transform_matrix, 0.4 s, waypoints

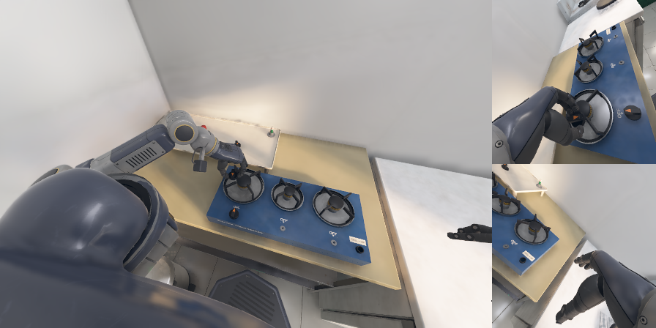R 368 -349 225, 0 0 -100, 94 34 0, 96, tips 15 -12 123, 21 106 124, 4 106 125, -13 107 122, -28 104 102. L 376 235 155, -1 1 -100, -68 73 2, 26, tips 15 -26 124, 23 -67 125, 6 -66 125, -10 -42 56, -22 -42 51. Base. Head 28 50. Camera 100 36 611, 57 30 -77, 47 -88 0
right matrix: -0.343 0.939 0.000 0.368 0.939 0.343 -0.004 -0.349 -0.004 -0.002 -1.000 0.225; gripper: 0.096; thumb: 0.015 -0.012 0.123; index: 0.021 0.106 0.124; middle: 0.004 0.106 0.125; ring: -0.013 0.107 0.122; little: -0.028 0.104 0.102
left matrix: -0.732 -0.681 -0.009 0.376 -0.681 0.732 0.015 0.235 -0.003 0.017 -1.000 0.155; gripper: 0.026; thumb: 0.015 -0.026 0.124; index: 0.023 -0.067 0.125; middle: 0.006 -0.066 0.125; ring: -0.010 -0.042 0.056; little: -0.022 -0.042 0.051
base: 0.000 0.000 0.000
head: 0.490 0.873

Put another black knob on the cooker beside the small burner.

right matrix: -0.343 0.939 0.000 0.368 0.939 0.343 -0.005 -0.350 -0.004 -0.002 -1.000 0.225
left matrix: -0.944 -0.330 -0.005 0.339 -0.330 0.944 0.018 0.090 -0.001 0.019 -1.000 0.155; gripper: 0.011; thumb: 0.016 -0.043 0.119; index: 0.023 -0.060 0.123; middle: 0.006 -0.056 0.121; ring: -0.010 -0.042 0.057
head: 0.487 0.873
